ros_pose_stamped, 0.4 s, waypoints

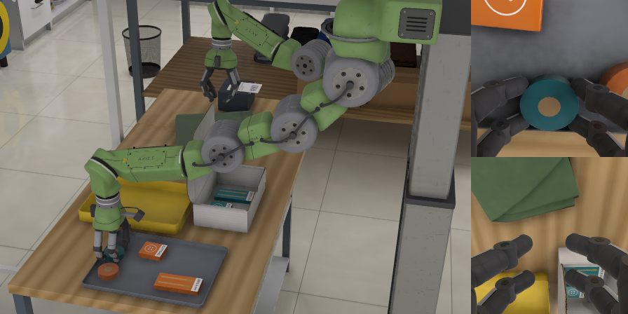R 502 -306 222, 1 14 -99, -100 0 -1, 28, tips 18 -22 146, 18 22 146, -18 22 146, -18 -22 146. L 646 234 18, 0 0 -100, 0 100 0, 36, tips 19 26 146, 18 -26 146, -18 -25 146, -18 25 146. Base. Camera -7 1570 1141, 21 -84 -50, -97 -24 -1
right_pose: {position: {x: 0.5018, y: -0.3057, z: 0.2221}, orientation: {x: -0.704, y: 0.707, z: 0.048, w: 0.052}}
right_gripper: {position: 0.0279}
right_thumb: {thumb_x: 0.0184, thumb_y: -0.0219, thumb_z: 0.1462}
right_index: {index_x: 0.0184, index_y: 0.0220, index_z: 0.1461}
right_middle: {middle_x: -0.0184, middle_y: 0.0218, middle_z: 0.1463}
right_ring: {ring_x: -0.0184, ring_y: -0.0220, ring_z: 0.1462}
left_pose: {position: {x: 0.6460, y: 0.2341, z: 0.0184}, orientation: {x: 0.002, y: 1.000, z: -0.001, w: 0.002}}
left_gripper: {position: 0.0357}
left_thumb: {thumb_x: 0.0187, thumb_y: 0.0256, thumb_z: 0.1463}
left_index: {index_x: 0.0184, index_y: -0.0261, index_z: 0.1460}
left_middle: {middle_x: -0.0184, middle_y: -0.0253, middle_z: 0.1461}
left_ring: {ring_x: -0.0184, ring_y: 0.0250, ring_z: 0.1456}
base: {forward: 0.0000, left: 0.0000, turn_left: 0.000}

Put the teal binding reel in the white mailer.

right_pose: {position: {x: 0.5017, y: -0.3057, z: 0.2221}, orientation: {x: -0.704, y: 0.707, z: 0.048, w: 0.052}}
right_gripper: {position: 0.0284}
right_thumb: {thumb_x: 0.0184, thumb_y: -0.0221, thumb_z: 0.1462}
right_index: {index_x: 0.0184, index_y: 0.0224, index_z: 0.1462}
right_middle: {middle_x: -0.0184, middle_y: 0.0221, middle_z: 0.1464}
right_ring: {ring_x: -0.0184, ring_y: -0.0224, ring_z: 0.1462}
left_pose: {position: {x: 0.6457, y: 0.2335, z: 0.0284}, orientation: {x: 0.002, y: 1.000, z: -0.001, w: 0.002}}
left_gripper: {position: 0.0209}
left_thumb: {thumb_x: 0.0186, thumb_y: 0.0206, thumb_z: 0.1443}
left_index: {index_x: 0.0184, index_y: -0.0193, index_z: 0.1441}
left_middle: {middle_x: -0.0184, middle_y: -0.0185, middle_z: 0.1443}
left_ring: {ring_x: -0.0184, ring_y: 0.0201, ring_z: 0.1447}
base: {forward: 0.0001, left: 0.0001, turn_left: 0.000}
